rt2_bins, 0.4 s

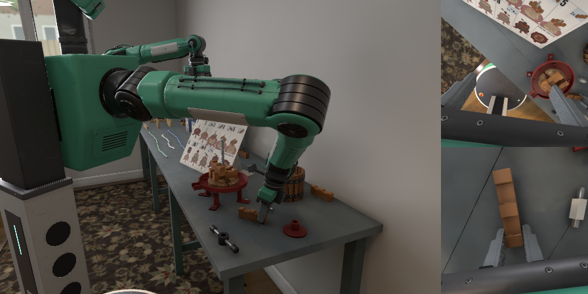R 360 -461 26, -1 26 -97, 100 4 0, 24. L 577 -42 410, 0 0 -100, 0 -100 0, 110. Base. Camera -437 -819 512, 81 53 -27, 54 -84 -3

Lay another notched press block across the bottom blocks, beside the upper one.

0 128 128 132 128 128 128 255 128 128 128 128 128 128 0 128 128 128
